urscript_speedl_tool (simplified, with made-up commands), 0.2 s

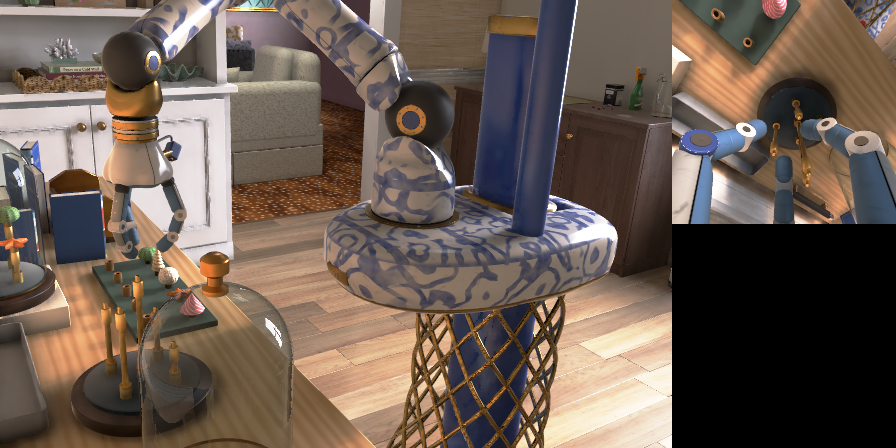R -262 342 879, 0 100 -1, 67 -1 -74, 38, tips 0 -28 146, 23 13 147, -23 13 146. Base. Camera 547, 1 33 94, 100 -4 0

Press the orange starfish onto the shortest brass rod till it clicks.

speedl(in_tool([0.145, -0.168, 0.083, 0.01, -0.01, 0.38]), a=5)
rq_move(177)
set_thumb([0.000, 0.000, 0.000])
set_index([0.005, 0.001, 0.000])
set_middle([0.000, 0.000, 0.000])
set_base([0.000, 0.000, 0.00])
